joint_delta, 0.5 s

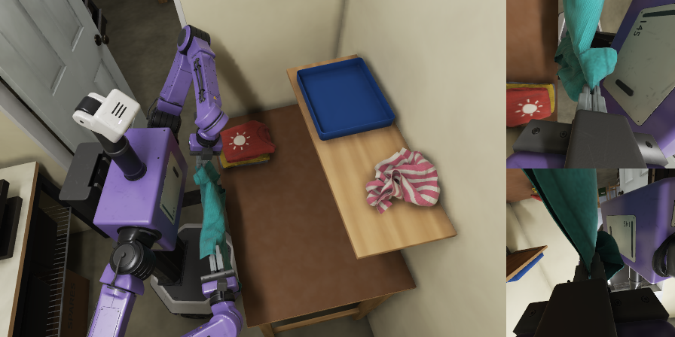R joints 97 104 75 132 16 -89 112, 285 -197 252, -25 97 -8, -97 -25 0, 7. L joints 148 42 73 129 11 -103 31, 220 79 308, -34 -8 -94, -91 -22 35, 5. Torso joints 719. Base. Camera 490 -502 1223, -9 52 -85, 100 4 -8

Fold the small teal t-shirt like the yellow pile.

R458473435477400543406499 L413504451562362618445502 B500500500
